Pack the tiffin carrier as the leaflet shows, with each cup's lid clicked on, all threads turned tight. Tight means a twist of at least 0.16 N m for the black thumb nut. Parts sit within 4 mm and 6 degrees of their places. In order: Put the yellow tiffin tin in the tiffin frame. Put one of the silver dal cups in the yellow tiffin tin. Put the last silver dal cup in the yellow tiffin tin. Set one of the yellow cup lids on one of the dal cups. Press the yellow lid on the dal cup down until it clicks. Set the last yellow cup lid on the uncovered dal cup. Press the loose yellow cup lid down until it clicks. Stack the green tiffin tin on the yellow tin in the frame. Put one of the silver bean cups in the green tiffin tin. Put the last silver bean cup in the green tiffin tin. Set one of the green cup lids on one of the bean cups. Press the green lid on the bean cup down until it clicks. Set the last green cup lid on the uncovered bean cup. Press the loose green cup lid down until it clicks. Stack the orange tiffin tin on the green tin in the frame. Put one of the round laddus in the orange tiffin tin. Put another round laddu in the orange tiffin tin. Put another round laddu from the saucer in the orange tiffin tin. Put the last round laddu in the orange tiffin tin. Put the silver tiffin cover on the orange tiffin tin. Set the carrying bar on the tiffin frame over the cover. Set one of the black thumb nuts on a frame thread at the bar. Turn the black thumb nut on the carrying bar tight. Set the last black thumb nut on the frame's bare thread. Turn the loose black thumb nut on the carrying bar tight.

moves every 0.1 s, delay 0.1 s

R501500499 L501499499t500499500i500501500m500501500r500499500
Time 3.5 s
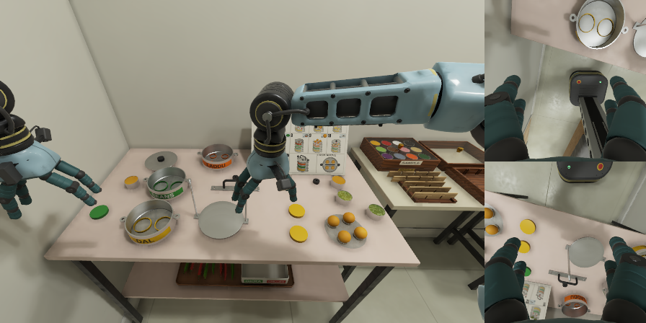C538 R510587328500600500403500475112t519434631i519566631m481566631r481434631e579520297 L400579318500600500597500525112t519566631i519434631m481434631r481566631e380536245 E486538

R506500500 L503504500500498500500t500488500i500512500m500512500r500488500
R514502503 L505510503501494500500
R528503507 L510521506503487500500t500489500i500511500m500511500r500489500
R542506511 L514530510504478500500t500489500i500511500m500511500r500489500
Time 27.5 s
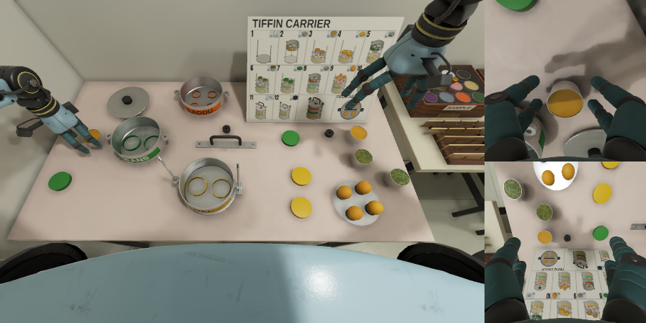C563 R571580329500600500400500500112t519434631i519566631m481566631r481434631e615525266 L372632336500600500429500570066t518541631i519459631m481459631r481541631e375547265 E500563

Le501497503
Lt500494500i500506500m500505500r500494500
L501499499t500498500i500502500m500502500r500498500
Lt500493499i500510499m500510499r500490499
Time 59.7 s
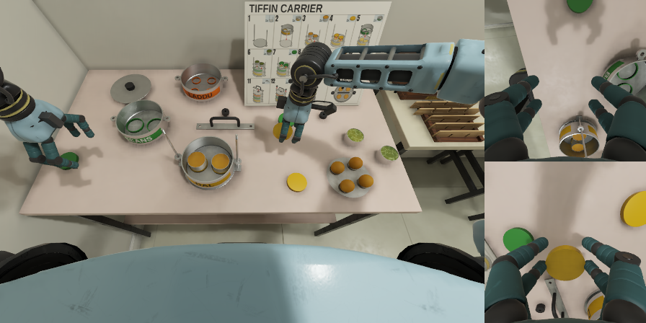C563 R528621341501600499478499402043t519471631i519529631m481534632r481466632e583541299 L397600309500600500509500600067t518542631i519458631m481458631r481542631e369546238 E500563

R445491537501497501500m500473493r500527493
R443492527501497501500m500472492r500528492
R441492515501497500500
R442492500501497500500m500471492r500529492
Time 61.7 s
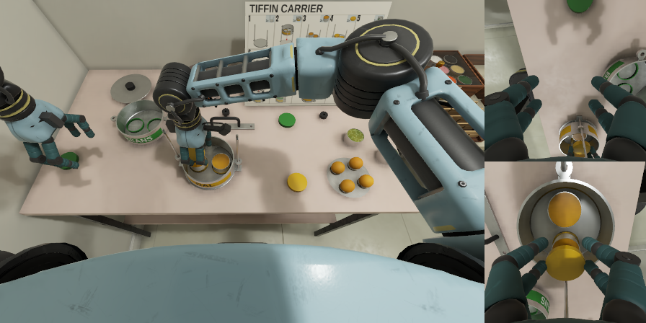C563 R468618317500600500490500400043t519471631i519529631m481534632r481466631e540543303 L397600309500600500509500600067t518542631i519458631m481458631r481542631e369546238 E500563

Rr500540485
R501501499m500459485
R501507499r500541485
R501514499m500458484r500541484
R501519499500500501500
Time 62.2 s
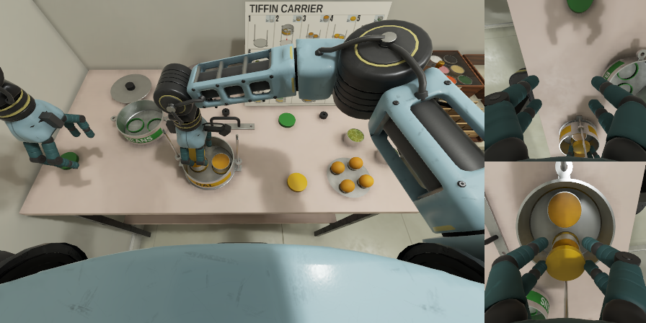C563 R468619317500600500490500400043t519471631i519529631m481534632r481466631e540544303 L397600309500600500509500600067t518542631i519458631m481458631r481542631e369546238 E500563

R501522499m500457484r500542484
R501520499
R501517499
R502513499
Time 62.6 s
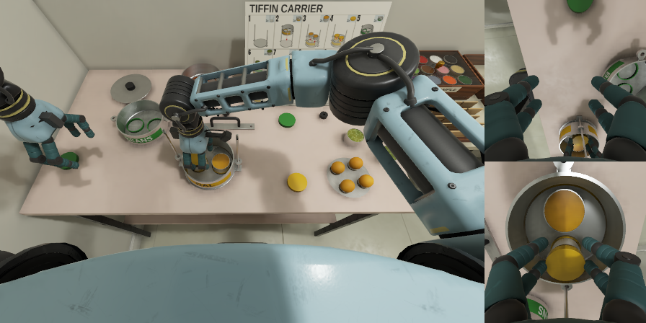C563 R468626317500600500490500400043t519471631i519529631m481534632r481466631e539547303 L397600309500600500509500600067t518542631i519458631m481458631r481542631e369546238 E500563

R502510499
R502511500
R503512500
R502510499
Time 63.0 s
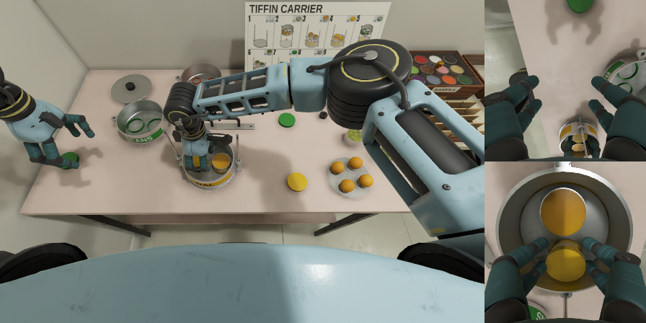C563 R468629317499600500490500400043t519471631i519529631m481534632r481467631e539549303 L397600310500600500509500600067t518542631i519458631m481458631r481542631e369546238 E500563

R503510499
R503510499
hold
R501504499
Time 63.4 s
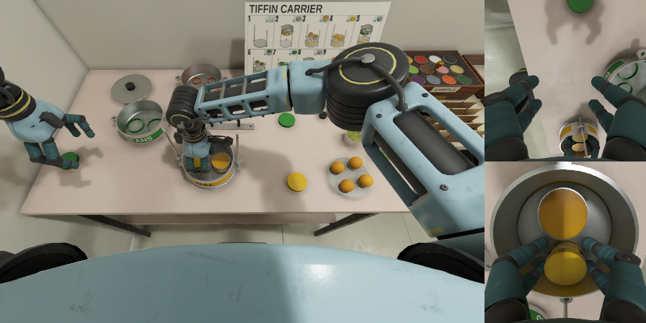C563 R468631317499600500490500401043t519471631i519529631m481531631r481469631e539550303 L397600310500600500509500600067t518542631i519458631m481458631r481542631e369546238 E500563

R500497498r500540484
R500494498
R500492499t500494500i500506500m500465487r500535487
R500493499t500486500i500514500m500473491r500527492
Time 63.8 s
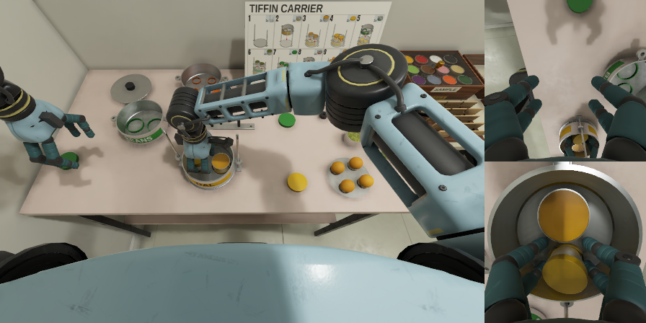C563 R468631317499600500490500401043t519471631i519529631m481531631r481469631e539550302 L397600309500600500509500600067t518542631i519458631m481458631r481542631e369546238 E500563

Rm500475492r500525493
Rm500477493r500523494
Rm500479494r500521494
Rm500481495r500518495
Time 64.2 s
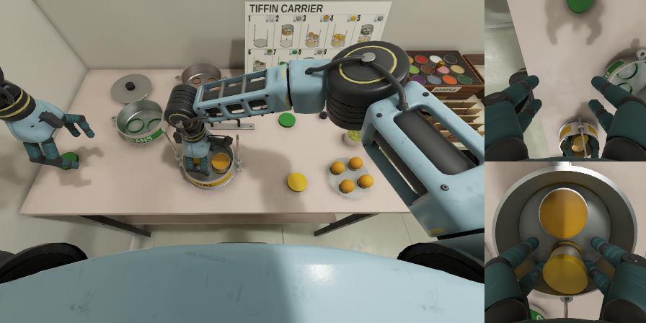C563 R468629317500600500490500400069t519457631i519542631m481532631r481469631e539549302 L397600309500600500509500600067t518542631i519458631m481458631r481542631e369546238 E500563

Rm500483495r500516496
Rm500484496r500514497
Rm500486497r500512498
Rm500488497r500509498
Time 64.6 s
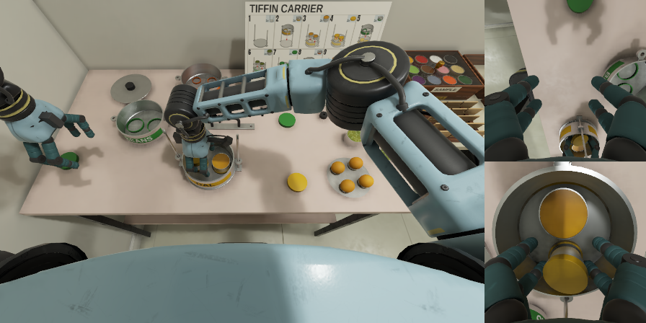C563 R468629317500600500490500400070t519457631i519543631m481533631r481468631e539549302 L397600309500600500509500600067t518542631i519458631m481458631r481542631e369546238 E500563

Rm500490498r500507498
Rm500493498r500505499
Rm500495499r500504499
Rm500497500r500502500
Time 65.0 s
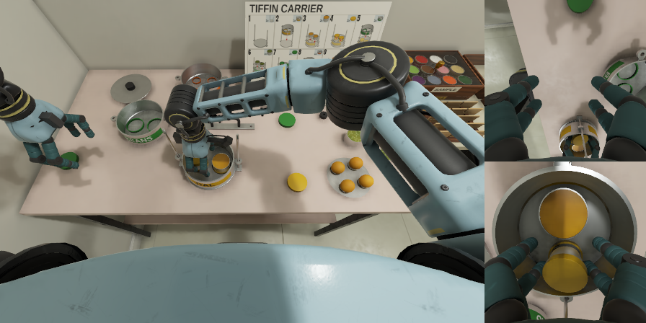C563 R468630317500600500490500400070t519457631i519543631m481532630r481467631e539549302 L397600309500600500509500600067t518542631i519458631m481458631r481542631e369546238 E500563

Rm500499500r500501500
Rm500501500r500499500
Rm500503500r500497500
Rm500505500r500496500
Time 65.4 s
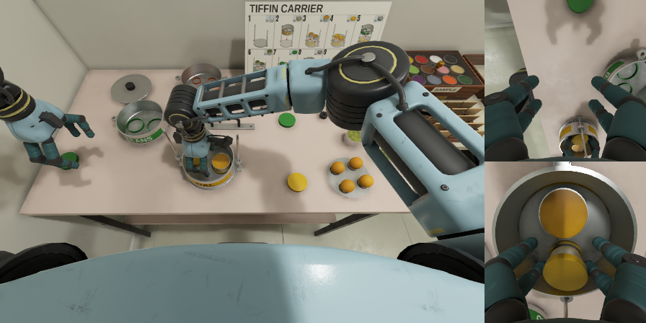C563 R468629317500600500490500400070t519457631i519543631m481534631r481465631e539549302 L397600309500600500509500600067t518542631i519458631m481458631r481542631e369546238 E500563

Rm500507500r500494500
Rm500507500r500493500
Rm500506500
Rr500496500
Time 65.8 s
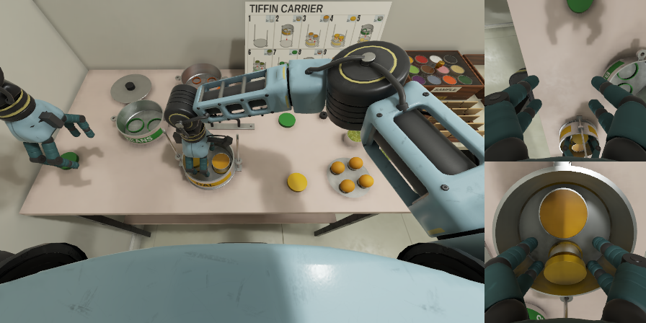C563 R468629317500600500490500400070t519457631i519543631m481541631r481459631e539549302 L397600309500600500509500600067t518542631i519458631m481458631r481542631e369546238 E500563

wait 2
R500497500
R499494500
R498492500
R497492499
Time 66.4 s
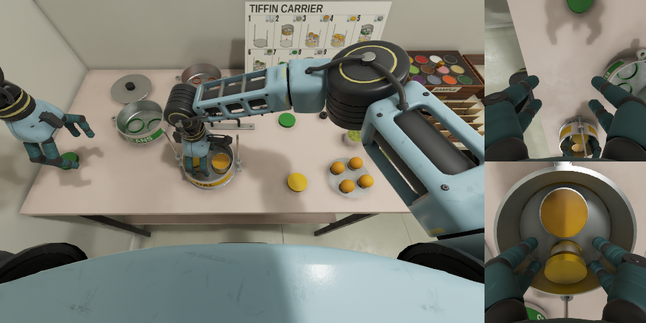C563 R468629317500600500490500400070t519457631i519543631m481543631r481457631e539548302 L397600309500600500509500600067t518542631i519458631m481458631r481542631e369546238 E500563

R498494499
hold
hold
Rt500506500i500494500m500493500r500506500
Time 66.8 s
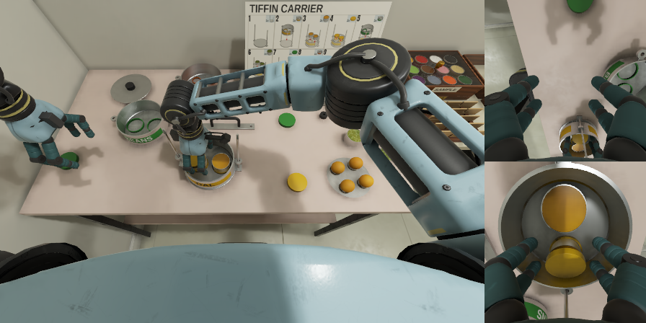C563 R467627317500600500490500400070t519457631i519543631m481543631r481457631e539548302 L397600309500600500509500600067t518542631i519458631m481458631r481542631e369546238 E500563

Rt500512500i500488500m500487500r500512500
Rt500512500i500488500r500512500
Rt500502500i500496500m500496500r500504500
Rt500502499i500494499m500493499r500507499
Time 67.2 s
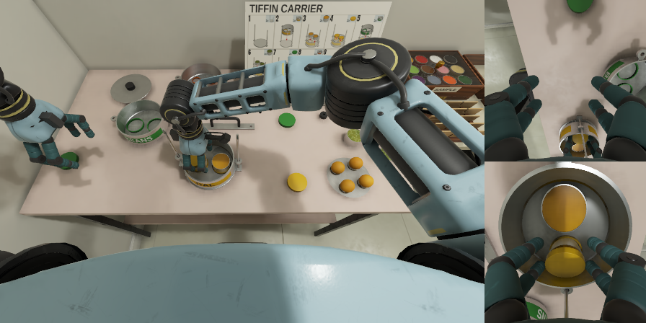C563 R467627317500600500490500400049t519468631i519533631m481535631r481464631e538548302 L397600309500600500509500600067t518542631i519458631m481458631r481542631e369546238 E500563

Rt500504499i500491498m500487498r500513498
Rt500506499i500490498m500486498r500514498
hold
hold
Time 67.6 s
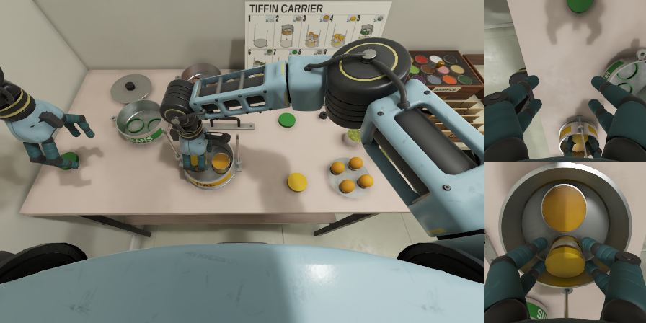C563 R467627317500600500490500400038t519471630i519525630m481534631r481465631e538548302 L397600309500600500509500600067t518542631i519458631m481458631r481542631e369546238 E500563

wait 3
R502499499
R504499498
R504500498e501496500
R503502499 Le500500501
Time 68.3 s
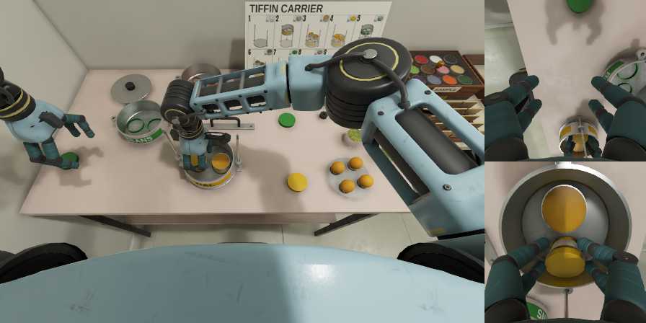C563 R467627317500600500490500400034t519472630i519523629m481534631r481465631e539548302 L397600309500600500509500600067t518542631i519458631m481458631r481542631e369546238 E500563

R502503499
R502504499
hold
R502503499
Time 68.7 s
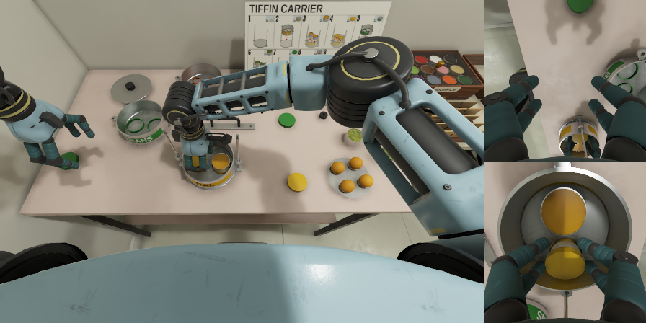C563 R468628317499600500490500400034t519472630i519523629m481534631r481465631e539547303 L397600309500600500509500600067t518542631i519458631m481458631r481542631e369546238 E500563

hold
hold
hold
hold
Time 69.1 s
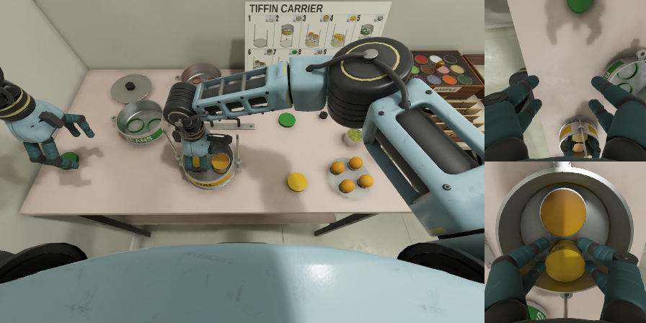C563 R468628317499600500490500400032t519473630i519522629m481534631r481465631e539548303 L397600309500600500509500600067t518542631i519458631m481458631r481542631e369546238 E500563

Rt500502499i500497499m500484497r500516497
hold
R502502499t500498501i500507502m500495500r500506500
R502504499m500494500r500507500
R502505499m500493500r500508500
R502506499m500491500r500509500
R502505499m500490500r500510500
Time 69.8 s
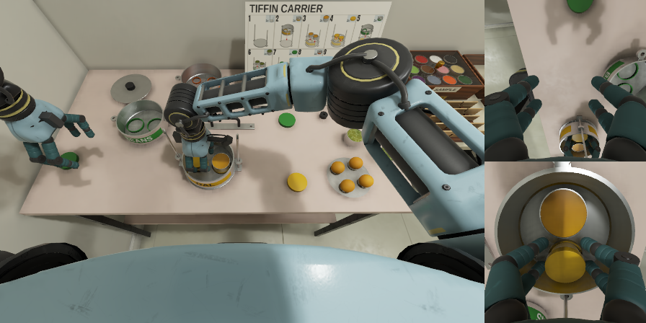C563 R468629317499600500490500401041t519471631i519528631m481535631r481465631e539548303 L397600309500600500509500600067t518542631i519458631m481458631r481542631e369546238 E500563

R502505499m500489500r500511500
Rm500488499r500512499
Rm500487499r500513499
Rm500486498r500514498
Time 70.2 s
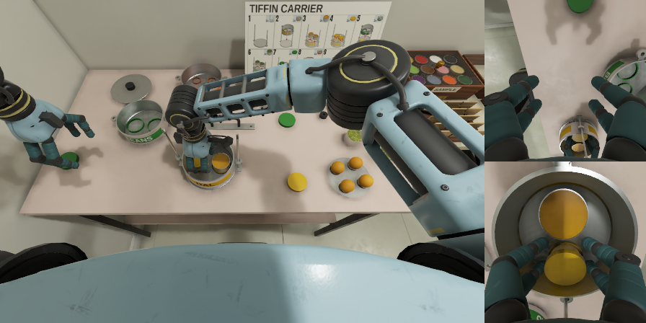C563 R468630317499600500490500400042t519471631i519529631m481535632r481465632e539549303 L397600309500600500509500600067t518542631i519458631m481458631r481542631e369546238 E500563

R501502499m500485498r500515498
Rm500484498r500516498
Rm500483498r500517498
Rt500486500i500514500m500497499r500503500
Rm500499499r500501500
Ri500512500m500501500r500499500
Rm500502500r500498500
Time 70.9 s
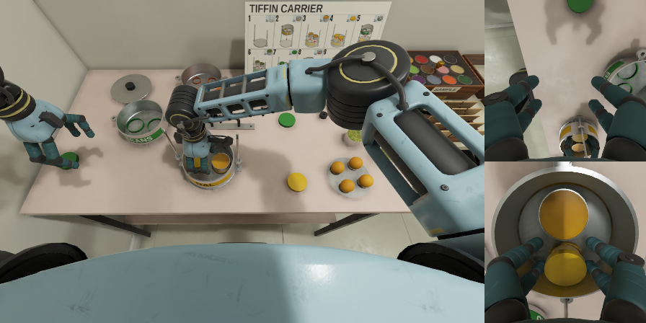C563 R468630317499600500490500401064t519459631i519540631m481536631r481465632e539549303 L397600309500600500509500600067t518542631i519458631m481458631r481542631e369546238 E500563

Rm500503500r500496500
Rm500504500r500495500
Rm500506500r500494499
Rr500495499
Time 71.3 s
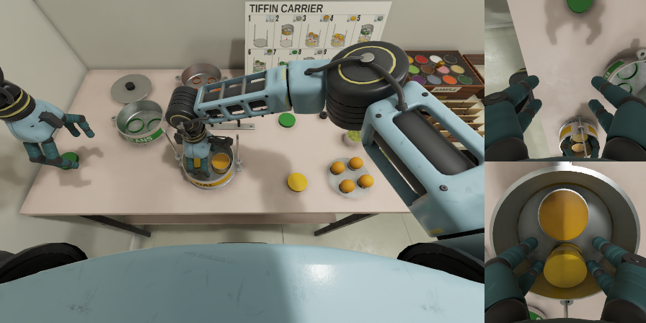C563 R468630317500600500490500400070t519457631i519543631m481540631r481460632e539549302 L397600309500600500509500600067t518542631i519458631m481458631r481542631e369546238 E500563

hold
Rr500498500
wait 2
R501493499
R501486500t500506500i500494500m500495500r500506500
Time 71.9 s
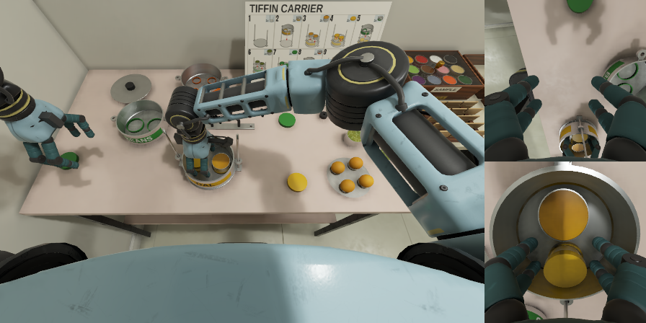C563 R468630317500600500490500400070t519457631i519543631m481543631r481456631e539549302 L397600309500600500509500600067t518542631i519458631m481458631r481542631e369546238 E500563

R500481500t500512500i500488500m500489500r500512500
R500481500t500512500i500488500m500489500r500512500
R501486500t500512500i500488500m500488500r500512500
R501492499t500512500i500488500m500488500r500512500
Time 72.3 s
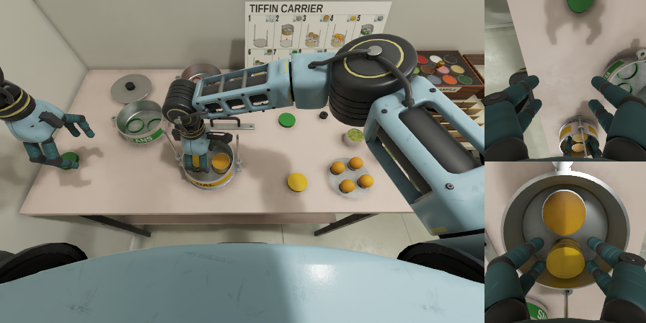C563 R468625317500600500490500400048t519468631i519533631m481534631r481467631e540546303 L397600309500600500509500600067t518542631i519458631m481458631r481542631e369546238 E500563

Rt500510500i500489500m500488500r500512500
Rt500510498i500484496m500484496r500516496
R501499499t500503500i500496500m500495500r500504500
Rt500511496i500484494m500483494r500516494
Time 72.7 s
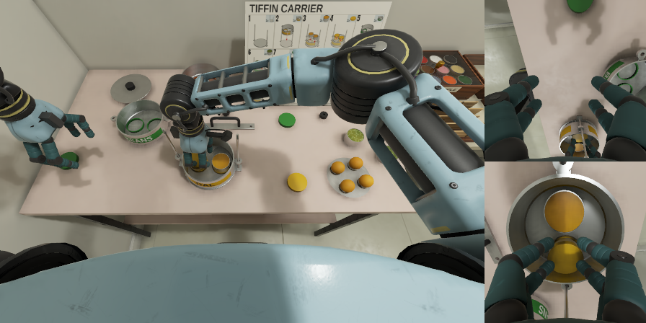C563 R468624317500600500490500400021t519481630i519518630m481519630r481481630e540545303 L397600309500600500509500600067t518542631i519458631m481458631r481542631e369546238 E500563

Rt500498501i500503501m500502501r500498501
Rt500497501m500504501
R501501499
R501505499
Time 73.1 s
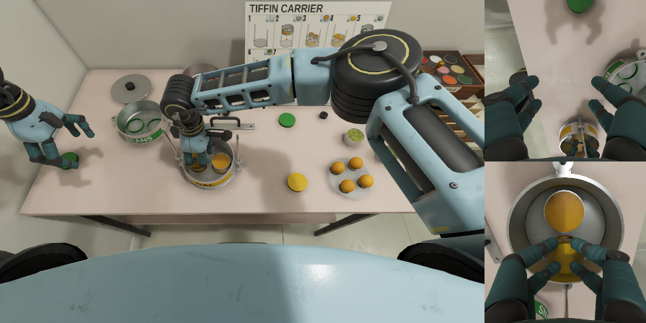C563 R468624317500600500490500400020t519481631i519518630m481517630r481483630e540545303 L397600309500600500509500600067t518542631i519458631m481458631r481542631e369546238 E500563

R501508499r500498501
R501510499
R501511499
R501514499
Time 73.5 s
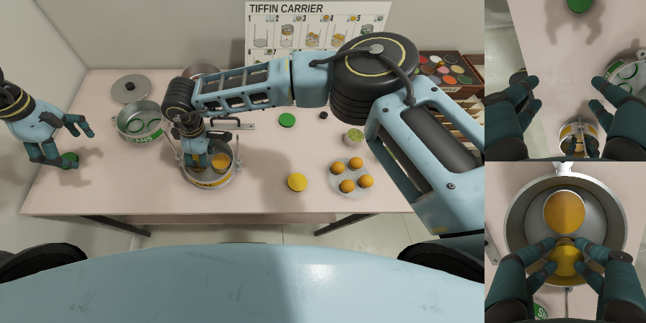C563 R468626317499600500490500400024t519480631i519520631m481520630r481481631e540547303 L397600309500600500509500600067t518542631i519458631m481458631r481542631e369546238 E500563

R501515499m500501501
hold
R501510500m500501502
R501503500r500499502
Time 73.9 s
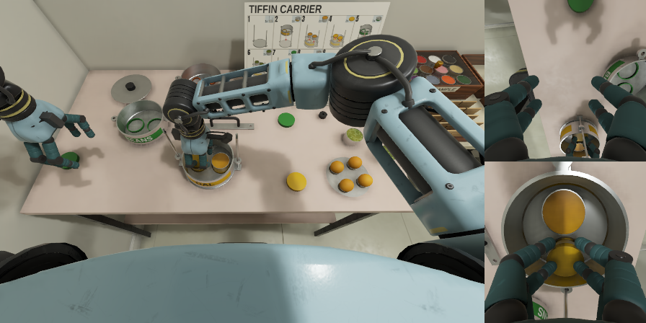C563 R467626318498600501490501401024t519480631i519520631m481519630r481480630e539547304 L397600310500600500509500600067t518542631i519458631m481458631r481542631e369546239 E500563

R501496500
R501489500m500502502
R501486499t500487501i500513501m500516502r500484502
R501487498500500499500t500479500i500521500m500523500r500477500
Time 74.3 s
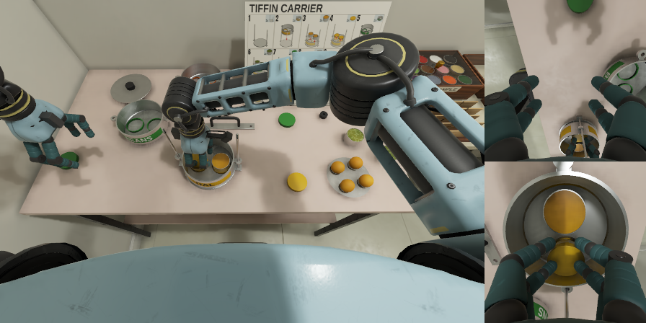C563 R468624317499600500490500400024t519480631i519520631m481521631r481479631e540545303 L397600309500600500509500600067t518542631i519458631m481458631r481542631e369546238 E500563

Ri500519500m500519499r500481499
Rm500510499r500490499
hold
hold
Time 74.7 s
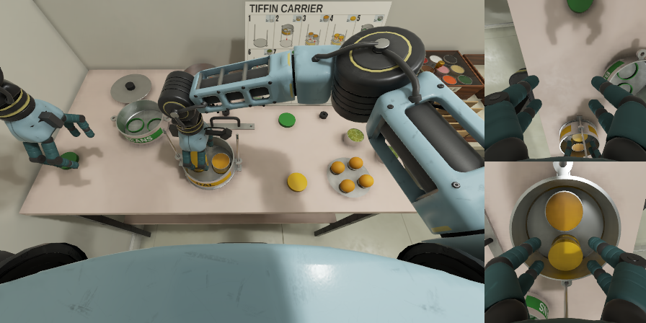C563 R468622317500600500490500400064t519460631i519539631m481541631r481460631e540545303 L397600309500600500509500600067t518542631i519458631m481458631r481542631e369546238 E500563

hold
hold
R502491499
R502480499 L501498499t500502500i500498500m500498500r500501500
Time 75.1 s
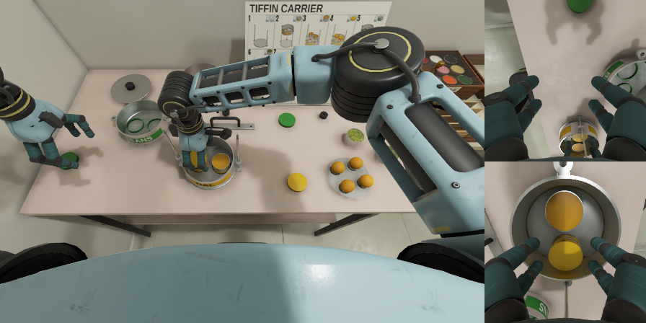C563 R468622317500600500490500400065t519459631i519541631m481541631r481460631e540544303 L397600309500600500509500600067t518542631i519458631m481458631r481542631e369546238 E500563

R503465499 L502490499
R505452499 L504480499
R510442500 L511467498
R517436501 L520458498500501500500
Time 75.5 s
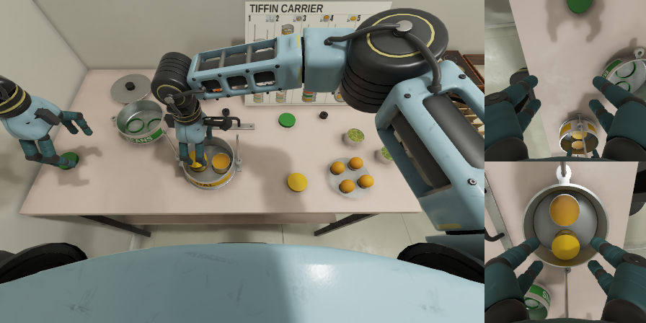C563 R469611317500600500490500401065t519459631i519541631m481541631r481460631e542540303 L398597309500600500509500600070t518543631i519457631m481457631r481543631e369546238 E500563

R526438502 L535457498
R534443503 L549462497500502500500
R544455504 L562472497500502500500
R552466505 L569482496
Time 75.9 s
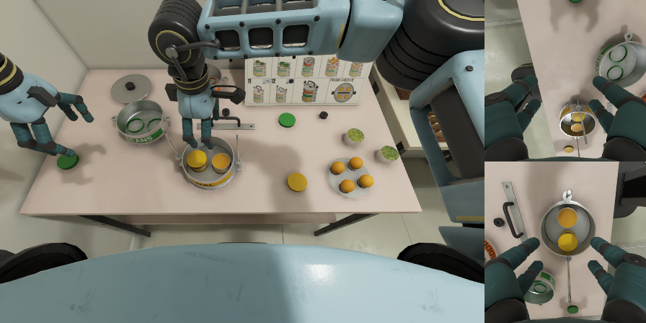C563 R479589318500600500490500401065t519459631i519541631m481541631r481460631e554528303 L411583309499600501511499599071t518543631i519456631m481457631r481543631e370542246 E500563

R561480506e554488493 L573491496499502500500e512479547
R567491507 L574498496499502499500e518477550
R571502507 L575502496500502499500
R572509507 L575505495500502499500
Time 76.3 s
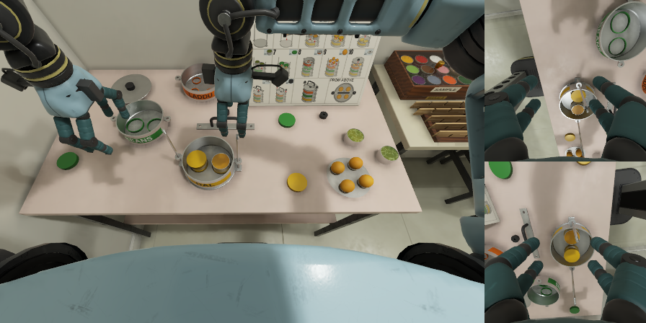C563 R498585321499600500490500400065t519459631i519541631m481541631r481460631e573526300 L434581308499600500513500599071t518543631i519456631m481457631r481543631e375535262 E500563

R573514507 L575506495500502499500
R573516507 L575506495500503499500
R573516507 L575506495e549483554
R573516507 L576506495500503499500e555484551
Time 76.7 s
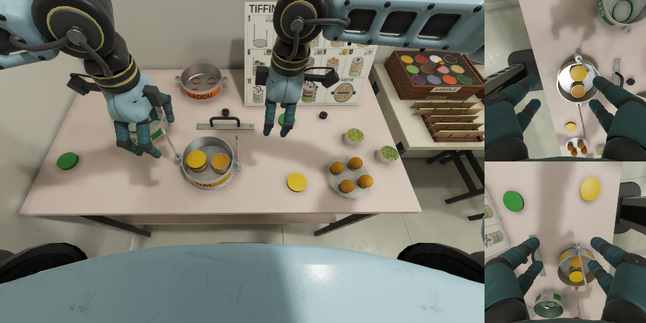C563 R521589323499600500490500400065t519459631i519541631m481541631r481460631e592529292 L458582307498600500516500599071t518543631i519456631m481457631r481543631e387529280 E500563

R573516507 L576506496e559488547
R572516507 L575507496500503498500e563491541
R571516507 L575507496
R570515507 L575507495500502498500
